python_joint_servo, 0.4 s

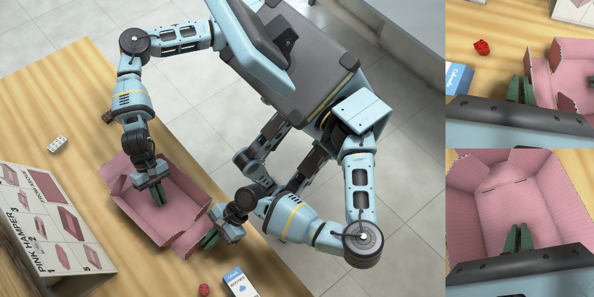R joints 129 27 -108 90 -67 41 -40, 577 -8 819, 10 59 -80, 99 -1 12, 7. L joints 126 53 -102 127 -138 68 80, 555 198 840, 68 -8 -73, -11 -99 0, 7. Torso joints 307. Base. Camera 828 610 2146, -33 -41 -85, -78 62 0
right.servo_j([2.249, 0.471, -1.877, 1.566, -1.175, 0.713, -0.701])
right.gripper.move(0.007)
left.servo_j([2.192, 0.917, -1.785, 2.211, -2.412, 1.189, 1.396])
left.gripper.move(0.007)
torso.move(0.307)
base.move(0.000, 0.000, 0.000)

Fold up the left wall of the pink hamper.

right.servo_j([2.243, 0.456, -1.889, 1.556, -1.186, 0.710, -0.695])
right.gripper.move(0.009)
left.servo_j([2.251, 1.028, -1.881, 2.182, -2.326, 0.856, 1.051])
left.gripper.move(0.009)
torso.move(0.301)
